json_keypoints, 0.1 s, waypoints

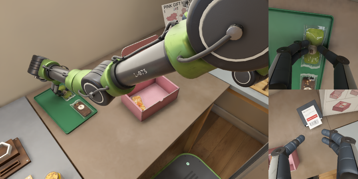R 505 -229 238, 41 -8 -91, -17 -98 0, 42, tips 0 -30 145, 12 29 146, -12 29 146. L 705 363 24, 21 5 -98, 18 -98 -1, 20, tips 0 18 145, 12 -18 147, -12 -19 146. Base. Camera -15 475 692, 55 -43 -72, -61 -79 1
{"right": {"points": [455.4, -219.7, 346.7, 510.4, -198.4, 237.7, 499.6, -259.5, 238.0], "thumb": [0.0, -30.2, 145.0], "index": [11.5, 28.8, 146.4], "middle": [-11.5, 29.0, 146.2]}, "left": {"points": [680.0, 357.7, 141.5, 708.4, 343.6, 24.0, 701.2, 382.8, 24.3], "thumb": [0.0, 18.3, 145.5], "index": [11.5, -18.2, 146.7], "middle": [-11.5, -19.0, 145.9]}, "base": [0.0, 0.0, 0.000]}

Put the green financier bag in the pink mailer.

{"right": {"points": [455.9, -220.2, 346.1, 511.3, -198.5, 237.3, 500.4, -260.2, 237.5], "thumb": [0.0, -30.3, 144.9], "index": [11.5, 29.4, 146.9], "middle": [-11.5, 29.4, 146.2]}, "left": {"points": [679.7, 357.1, 136.5, 707.5, 345.2, 19.2, 701.4, 378.5, 19.2], "thumb": [0.0, 13.3, 145.5], "index": [11.5, -13.2, 146.7], "middle": [-11.5, -20.5, 146.9]}, "base": [0.2, -0.2, 0.000]}
